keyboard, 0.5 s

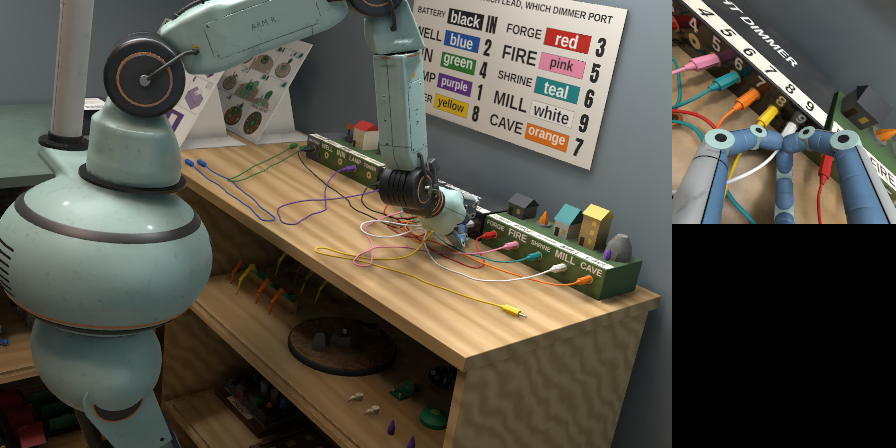R 312 507 1464, 58 46 67, 78 -6 -62, 1, tips 0 -9 133, 5 3 131, -9 6 133. Base. Camera 539, 4 34 94, 99 -11 0

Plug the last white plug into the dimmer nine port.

> a6 s4 x1 thumb 0 -2 1 index 2 1 0 middle -1 1 1
